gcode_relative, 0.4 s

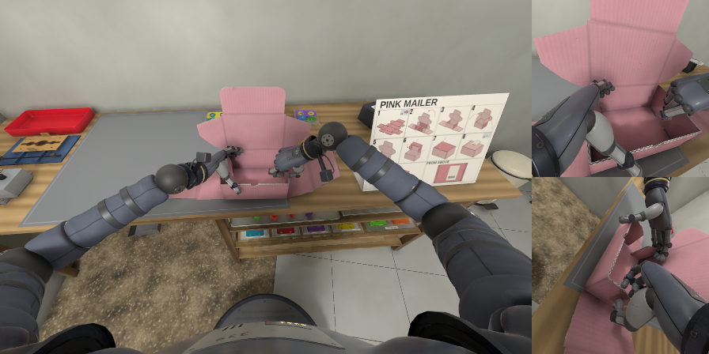R 531 -80 55, 17 -2 -99, 7 100 -1, 11, tips 17 29 105, 18 66 108, 7 44 67, -10 41 59, -22 40 54. L 534 66 88, 7 -73 -68, -100 -2 -8, 96, tips 15 32 111, 21 -124 112, 4 -125 114, -12 -124 110, -31 -122 87. Base. Head -2 52. Camera 122 -2 579, 62 -2 -79, -3 -100 0

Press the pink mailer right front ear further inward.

T1 G91 G1 X-0.1 Y0.2 Z17.5 A0.0 B0.0 C0.0 S13.8
T1 M100 (middle) 0.0 -0.1 6.2
T1 M100 (ring) 0.1 0.6 3.9
T1 M100 (little) -0.6 1.0 3.9
T2 M100 (little) 0.0 -1.0 0.0
